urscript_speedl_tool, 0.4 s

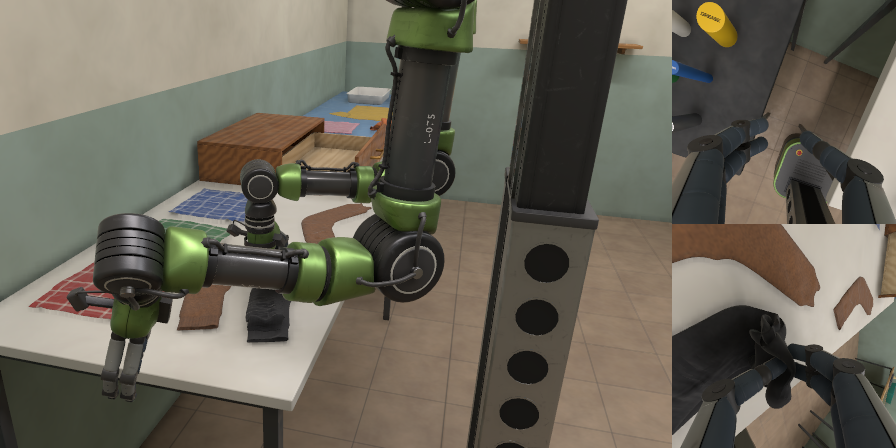R -115 556 1159, 20 76 62, 24 -65 72, 0, tips 0 -5 140, 12 11 145, -12 11 145. L -271 492 645, -21 98 -1, -3 0 100, 34, tips 0 26 145, 12 -25 147, -12 -25 147. Base. Camera 642, 1 37 93, 100 -3 0

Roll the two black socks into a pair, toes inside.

speedl(in_tool([-0.003, -0.077, -0.053, -0.36, 0.38, -0.35]), a=5) # right
rq_move(255) # right
set_thumb([0.000, 0.000, 0.000]) # right
set_index([0.000, 0.000, 0.000]) # right
set_middle([0.000, 0.000, 0.000]) # right
speedl(in_tool([0.000, -0.001, 0.000, 0.00, 0.00, 0.00]), a=5) # left
rq_move(186) # left
set_thumb([0.000, 0.000, 0.000]) # left
set_index([0.000, 0.000, 0.000]) # left
set_middle([0.000, 0.000, 0.000]) # left
set_base([0.000, 0.000, 0.000])
